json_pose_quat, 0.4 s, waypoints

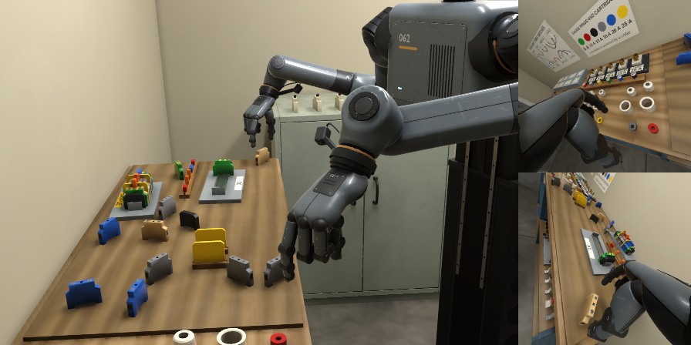R 241 -600 89, 1 -1 -100, 94 33 0, 48, tips 16 2 123, 28 90 125, 6 44 75, -13 40 66. L 581 300 172, 0 0 -100, -95 -30 0, 48, tips 17 -2 124, 27 -90 126, 6 -44 75, -13 -40 66. Base. Camera 931 888 546, -39 -86 -33, -90 43 -5
{"right": {"position": [0.241, -0.600, 0.089], "rotation": [0.006, 0.577, 0.817, -0.001], "gripper": 0.048, "thumb": [0.016, 0.002, 0.123], "index": [0.028, 0.090, 0.125], "middle": [0.006, 0.044, 0.075], "ring": [-0.013, 0.040, 0.066]}, "left": {"position": [0.581, 0.300, 0.172], "rotation": [0.001, 0.807, -0.590, -0.001], "gripper": 0.048, "thumb": [0.017, -0.002, 0.124], "index": [0.027, -0.090, 0.126], "middle": [0.006, -0.044, 0.075], "ring": [-0.013, -0.040, 0.066]}, "base": [0.000, 0.000, 0.000]}

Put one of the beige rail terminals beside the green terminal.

{"right": {"position": [0.242, -0.600, 0.060], "rotation": [0.003, 0.581, 0.814, -0.003], "gripper": 0.037, "thumb": [0.017, 0.011, 0.123], "index": [0.026, 0.081, 0.125], "middle": [0.006, 0.044, 0.074]}, "left": {"rotation": [0.003, 0.806, -0.592, 0.000], "thumb": [0.016, -0.003, 0.124], "index": [0.028, -0.091, 0.126], "ring": [-0.013, -0.040, 0.067]}}
